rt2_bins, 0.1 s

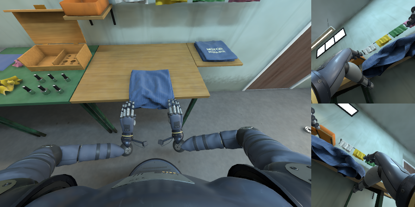R 468 -105 782, 98 10 -17, 17 2 99, 96, tips 15 -12 123, 21 105 124, 3 106 126, -13 107 122, -28 101 104. L 464 115 782, 98 -9 -17, -17 2 -98, 96, tips 15 12 123, 21 -105 125, 4 -105 126, -13 -106 122, -28 -104 102. Base. Head -3 54. Camera 123 -4 1317, 58 -3 -81, -5 -100 0

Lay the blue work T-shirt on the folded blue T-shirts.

0 135 128 128 128 128 128 0 128 128 128 128 128 128 128 128 128 128 128 128 128 128 128 135 128 127 128 128 128 0 128 128 128 128 128 128 128 128 128 128 128 128 128 128 128 128 128 128 128 128
